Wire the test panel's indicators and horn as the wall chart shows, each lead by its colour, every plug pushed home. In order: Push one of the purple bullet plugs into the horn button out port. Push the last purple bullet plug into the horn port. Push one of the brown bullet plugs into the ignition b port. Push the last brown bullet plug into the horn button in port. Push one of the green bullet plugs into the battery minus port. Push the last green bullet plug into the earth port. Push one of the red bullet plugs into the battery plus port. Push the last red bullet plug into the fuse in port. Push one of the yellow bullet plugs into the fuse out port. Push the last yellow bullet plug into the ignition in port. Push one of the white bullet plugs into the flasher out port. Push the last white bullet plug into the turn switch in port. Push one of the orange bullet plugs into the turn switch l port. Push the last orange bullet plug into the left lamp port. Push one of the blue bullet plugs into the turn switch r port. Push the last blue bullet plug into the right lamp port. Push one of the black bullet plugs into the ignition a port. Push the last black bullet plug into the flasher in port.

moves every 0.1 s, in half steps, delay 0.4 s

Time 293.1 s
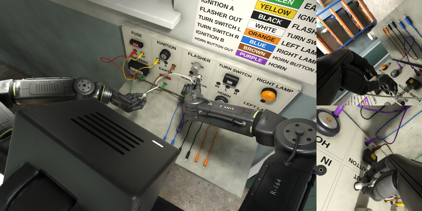C558 R532662380530494595473595514006t511530604i521546605m507550606r492535547l482535543e571608290 L478656356580524555450476583007t513473605i521454605m505452605r491464547l482465543e366616326

R446492413476516548500 L505522491500504504500
R451490430469518559500m500499500r500500504l501500501 L507522491501504506500
R459490449466522565500l501500501 L507522491499506508500
R464490459466522569500l500500501 L507522491499506508500
R467490465466522569500r500500501l500500501 L507520491499506508500
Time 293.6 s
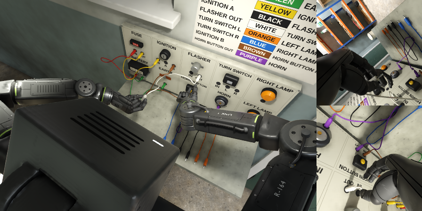C558 R526662368532499595466593512022t512523604i520557605m506557605r492534551l482533548e573606288 L479658355580524555450476583007t513473605i521454605m505452605r491464547l482465543e367616326

R467492467466522569500l500500501 L507520491499506508500
R467492469466522569500 L507518491499506508500
R467492471466522571500 L507520491499506508500
R467492473466522571500 L507520491501506508500
R470492477464522572500e518526478 L507520491501506508500
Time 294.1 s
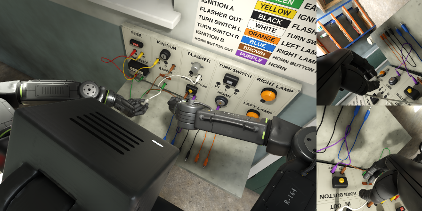C558 R517661357537537585429571501022t512523605i520556606m506557605r492534555l482533549e577607284 L480663354581529552455474585007t513473605i521454605m505453605r491464547l482465543e369618329

R470494479464520572500e516532478 L505520491501506508500
R470496481466520569500e512536481 L505520491499506506500t503484495i497508497m500507496
R470498485466522569500 L507520491499506506500
R471500487466522569500 L507520491499506506500
R471500489466522569500 L507522491499506508500m499505498
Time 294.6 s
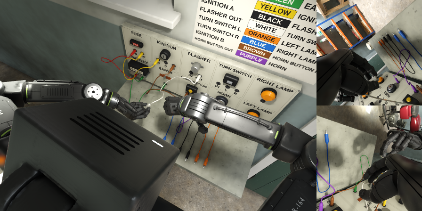C558 R510661350522572566404528502022t512523605i520556606m506557605r492534555l482533550e581612279 L481668353581533548460472587007t513473605i521454605m505453605r491464547l482465543e371620331

R471502491468522569500 L507522491501506506500
R467504493470520563500 L507520491500504504500
R464508497473518557500 L507518491
R458510502482512540500 L505514493500502502500
R460510506490508523500 L504510496t501485495
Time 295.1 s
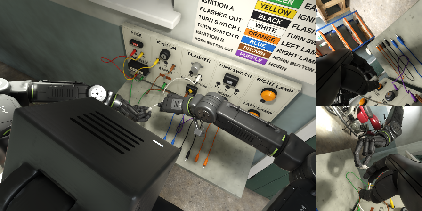C558 R503661347493588546402485514021t512523605i520556606m506557605r492534555l482533550e584621275 L483672351582537544465471589007t514472605i519453606m506453604r491464547l482465543e373622333

R470506505497504510500
hold
hold
hold
hold
